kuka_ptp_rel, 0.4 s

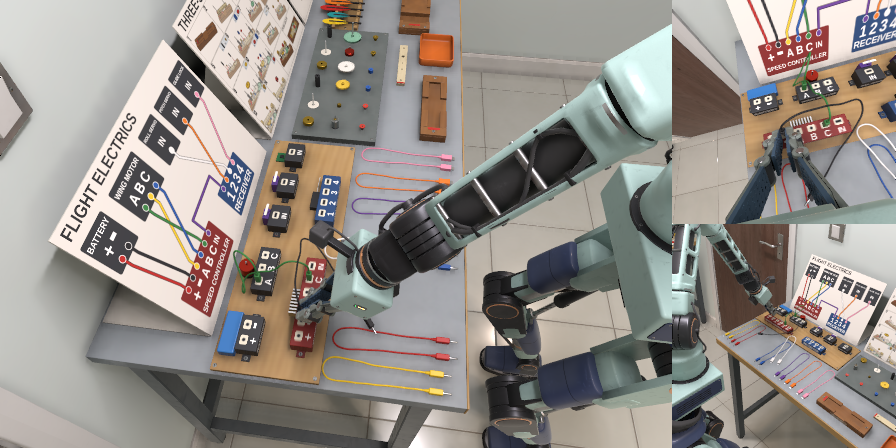R joints -44 37 -25 118 -21 -1 48, 567 164 79, 53 0 -85, 0 -100 0, 8. Torso joints 357. Base. Camera 478 473 764, 8 -57 -82, -99 -13 -1

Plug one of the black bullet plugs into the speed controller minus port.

PTP_REL {A1 -0.01, A2 0.04, A3 0.02, A4 -0.07, A5 0.05, A6 0.05, A7 -0.03}
GRIP(0.0)
